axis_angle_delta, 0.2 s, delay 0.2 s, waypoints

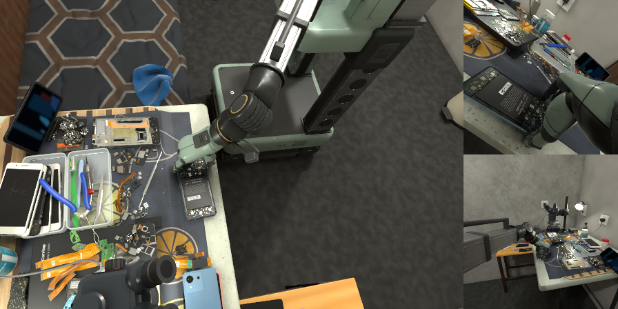R 484 532 5, 4 0 -100, 100 7 4, 50, tips 15 3 125, 15 93 127, 6 44 67, -10 42 60. Camera 540 828 725, -20 -40 -90, -97 17 14

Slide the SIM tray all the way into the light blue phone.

position: 0.2 0.0 -0.1; rotation: 0.00 0.99 -0.14 0.2; gripper: 4.7; thumb: -0.1 0.3 0.0; index: 0.0 -0.2 0.0; middle: 0.0 0.0 0.0; ring: 0.0 0.0 0.0
